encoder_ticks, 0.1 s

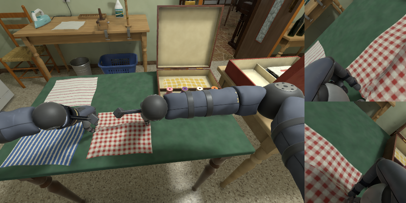R joints 84 17 -97 110 -136 81 -92, 491 40 842, 0 0 -100, 98 18 0, 0, tips 13 38 125, 17 49 125, 6 45 63, -10 43 56, -22 42 51. L joints 76 73 -89 133 44 -65 67, 456 255 843, 0 0 -100, -100 6 0, 8, tips 14 -30 124, 17 -62 128, 6 -43 73, -10 -40 65, -21 -39 58. Torso joints 607. Base. Head 2 45. Camera 131 3 1321, 71 2 -71, 3 -100 0
3008,2242,944,3297,506,2966,1004,0,13,38,125,17,49,125,6,45,63,-10,43,56,-22,42,51,2908,2875,1030,3556,2546,1307,2811,8,14,-30,124,17,-62,128,6,-43,73,-10,-40,65,-21,-39,58,607,0,0,2048,2071,2561

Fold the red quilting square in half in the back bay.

3001,2241,936,3298,491,2964,1011,0,17,60,117,21,30,116,6,45,63,-11,43,56,-22,42,51,2899,2874,1026,3558,2529,1311,2820,26,14,-19,124,16,-76,127,6,-44,74,-10,-40,66,-21,-39,60,607,0,0,2048,2070,2561
